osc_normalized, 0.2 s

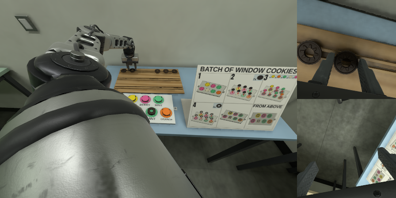R 306 -152 400, 0 0 -100, 0 100 0, 110. L 354 714 37, 10 16 -98, 83 -56 0, 43. Base. Head 57 50. Camera 82 65 500, 35 54 -77, 84 -54 0

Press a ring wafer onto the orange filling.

[0.000, 0.000, 0.000, 0.000, 0.000, 0.000, -1.00, -0.008, -0.159, 0.110, 0.000, 0.000, 0.000, 0.30, 0.000, 0.000, 0.000, 0.000, 0.000]
